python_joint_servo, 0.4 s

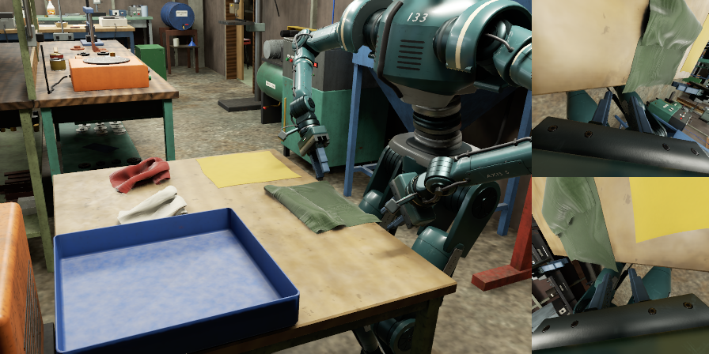R joints 15 78 -70 131 79 -29 34, 203 -166 21, 0 67 -74, 0 -74 -67, 30. L joints 28 77 -83 132 75 -27 40, 206 154 22, 0 -67 -74, -1 -74 67, 30. Torso joints 433. Base. Camera 873 958 518, -37 -85 -37, -92 40 2
right.servo_j([0.262, 1.366, -1.221, 2.287, 1.386, -0.499, 0.592])
right.gripper.move(0.030)
left.servo_j([0.486, 1.342, -1.456, 2.297, 1.304, -0.469, 0.693])
left.gripper.move(0.030)
torso.move(0.433)
base.move(0.000, 0.000, 0.000)

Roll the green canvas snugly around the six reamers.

right.servo_j([0.254, 1.309, -1.225, 2.275, 1.294, -0.515, 0.672])
left.servo_j([0.470, 1.279, -1.456, 2.272, 1.225, -0.481, 0.758])
